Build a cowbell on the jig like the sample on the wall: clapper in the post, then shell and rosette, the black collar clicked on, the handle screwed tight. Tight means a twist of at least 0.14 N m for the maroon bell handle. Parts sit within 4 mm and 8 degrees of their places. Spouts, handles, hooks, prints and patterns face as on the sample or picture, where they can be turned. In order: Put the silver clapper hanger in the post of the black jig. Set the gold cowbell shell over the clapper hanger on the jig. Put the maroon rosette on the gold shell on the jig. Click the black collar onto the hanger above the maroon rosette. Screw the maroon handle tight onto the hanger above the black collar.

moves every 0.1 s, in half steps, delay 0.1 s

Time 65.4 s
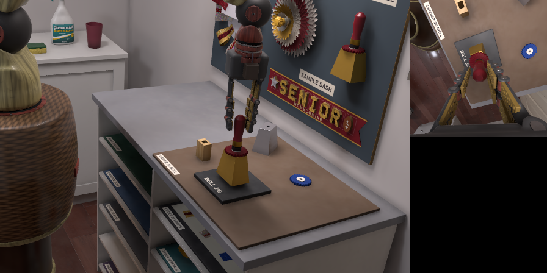C525 R532631551500600500592500540036e447501558

R497496499501394502500
R497496499501394502500
R499496498500396500500
R497498499502396499500
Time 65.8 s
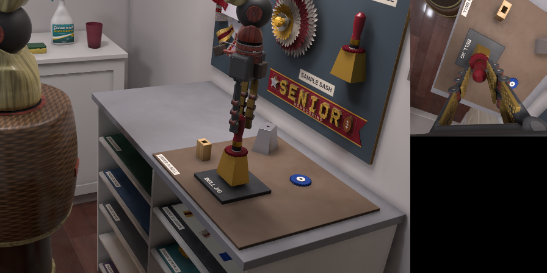C525 R532631551500600500536500593036e447501558

R497496499502394499500
R497496499500394500500
R499496498500394500500
R500498500500394500500
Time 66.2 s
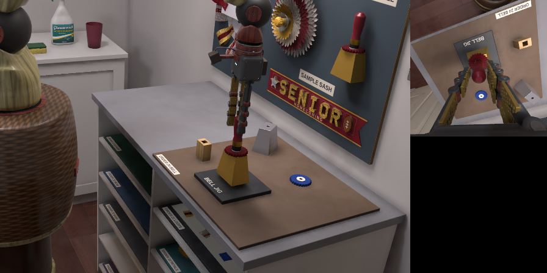C525 R532631551500600500459500591036e447501558

R497498499500396500500
R497496499500396500500
R497496499500394500500
R497496499502394499500
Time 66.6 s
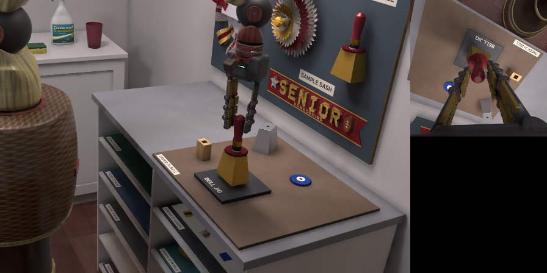C525 R532631551499600500406500535036e447501558

R497496499502394499500
R499496498500396500500
R498496501500396500500
R498498501500394500500
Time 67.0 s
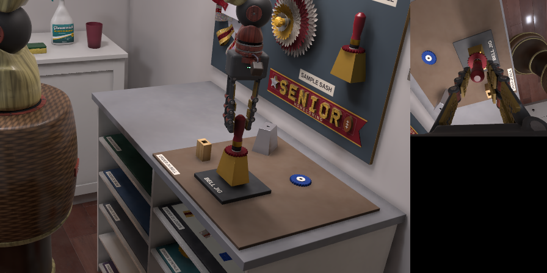C525 R532631551500600500409500459036e447501558

R497498499500394500500
R497496499502394499500
R497496499502402499500
R497496499500440500500
